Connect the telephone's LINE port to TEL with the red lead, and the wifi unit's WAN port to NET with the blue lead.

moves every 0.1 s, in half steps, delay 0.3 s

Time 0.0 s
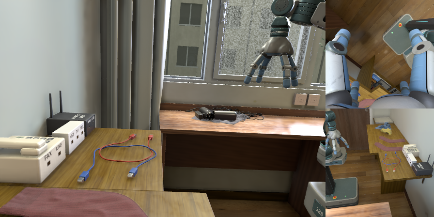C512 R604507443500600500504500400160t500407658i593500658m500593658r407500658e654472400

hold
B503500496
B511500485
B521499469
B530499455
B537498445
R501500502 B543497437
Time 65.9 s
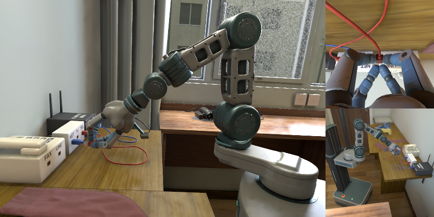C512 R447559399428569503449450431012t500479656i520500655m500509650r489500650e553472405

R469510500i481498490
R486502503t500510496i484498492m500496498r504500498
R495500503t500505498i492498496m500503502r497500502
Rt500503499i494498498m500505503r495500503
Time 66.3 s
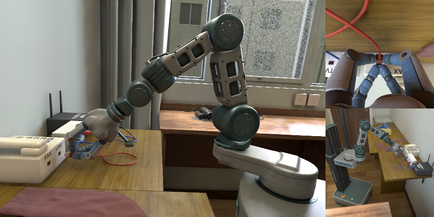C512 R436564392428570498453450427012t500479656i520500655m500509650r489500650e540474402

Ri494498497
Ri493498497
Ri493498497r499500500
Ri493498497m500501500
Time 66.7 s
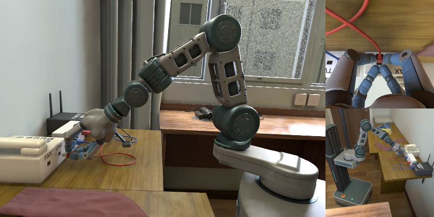C512 R435564392428570498453450427016t500478656i521500656m500513652r486500652e538475401

Ri493498497
R499498498t500508496i488498494m500495497r505500497
R496496497504502498500t500510495i485497492m500492495r508500496
R495494498506502499500t500511495i483497492m500491496r509500496
R493496499i484497492m500494497
R493498499502500499500i484497492r505500498
R491500500i484497493
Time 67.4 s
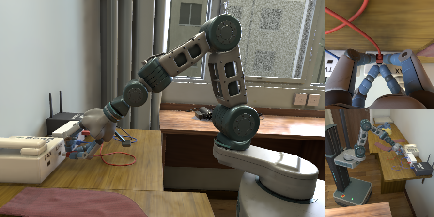C512 R435564392429570500452451427013t500478655i521500656m500510651r488500651e538475401

R490502498i484497492
R491500500i484497492
R491500500500500504500i484497492
R492500502500500509500i484497492
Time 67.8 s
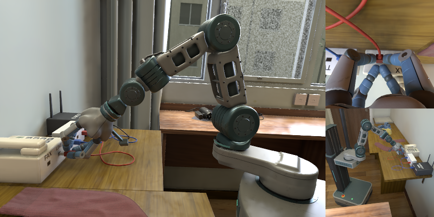C512 R433563392429570501452452426012t500478656i520500656m500510651r489500651e537475400

R492500502500500513500i484497492
R488498499499500516500t499513494i480497489m500491495r509500495
R486498498499500516500t499516492i476497486m500488492r513500492
R487500500499498516500t499519490i472497482m500484489r516500489
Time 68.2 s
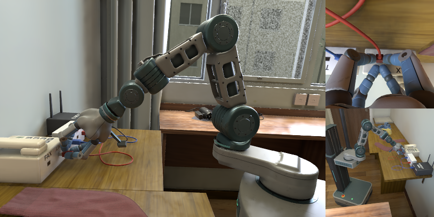C512 R432564392426568501454451426012t500478656i520500656m500510651r489500651e536476400

R485496501500498513500t499521489i469497480m500481487r519500487
R479496499t499524487i466497477m500478484r522500484
R477494499t499525485i465497475m500477482r523500482
R475494499t500524486i464500475m500478483
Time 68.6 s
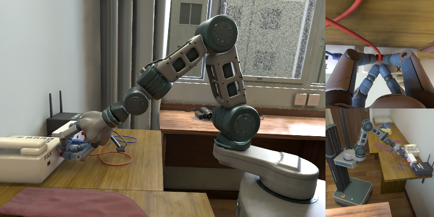C512 R430564392420560500460446426011t500479655i520500655m500509650r490500650e535476400

R475496499
R474492498
R472492499
R472492499
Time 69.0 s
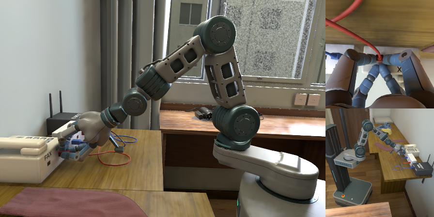C512 R429564392420560500460446426010t500479655i519500655m500508650r491500650e534476400

hold
hold
R479492499t500513494i480500489m500488492r512500492
R486492498t500500501i501500500m500501500r499500500
R495494498t500498500i502500500m500502500r498500500
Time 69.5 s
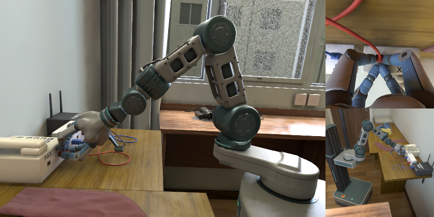C512 R429564392420561500459447426010t500479655i519500655m500508650r491500650e533477400

R502496499t500497500i503500500m500504500r497500500
R511498499t500498499r498500500
R521496501t500501499i499500499m500499499r501500499
R532490501500500496500t500502499
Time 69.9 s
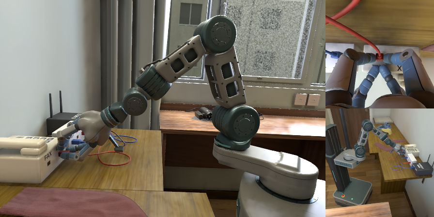C512 R429563392419559500460446426016t500476656i523500656m500511651r488500651e534476400

R537478501499502489500m500498500
R541456501500502487500t500500501i502500501m500508504r493500503
R543436500502500486500t500498502i503500502m500512505r490500505
R546426501501500488500t500497502i504500502m500513505r488500505
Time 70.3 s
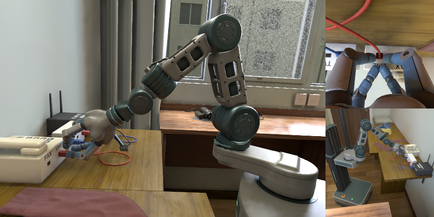C512 R434561392420560500460446426016t500476655i523500655m500511650r487500651e538475400

R544428502m500509504r491500504
R539436502t500498501i502500501m500506503
R534446500501500497500i502500501r497500502e550500522
R525460501r498500501
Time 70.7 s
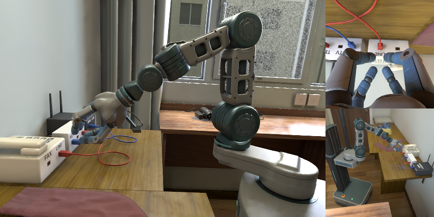C512 R443548393425566501455450426029t500474657i525500657m500523655r477500655e553472403

R516476501
R506488499m500501500
hold
hold
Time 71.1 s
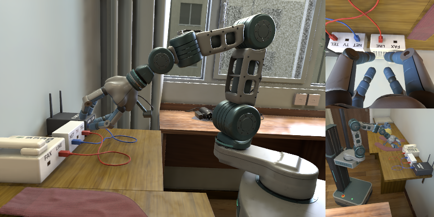C512 R450538393426567501454451426035t500473658i527500657m500527658r473500657e564472407

hold
hold
hold
hold
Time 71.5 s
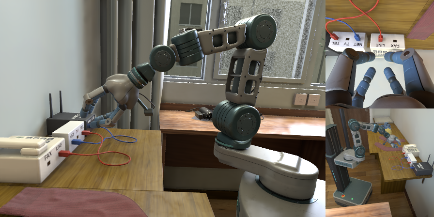C512 R451537393426567501454451426036t500473658i527500658m500527658r473500657e565472408

hold
hold
hold
hold
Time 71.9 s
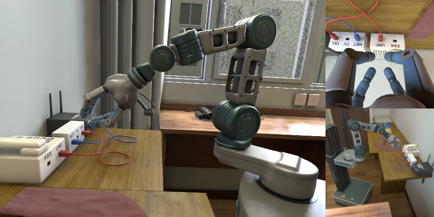C512 R451537393426567501454451426036t500473658i527500658m500527658r473500657e565472408

hold
hold
hold
hold
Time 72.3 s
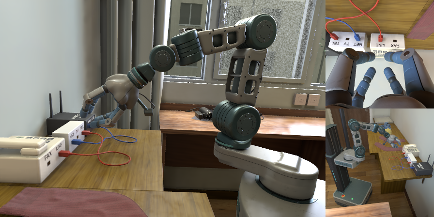C512 R451537393426567501454451426036t500473658i527500658m500527658r473500657e565472408

done
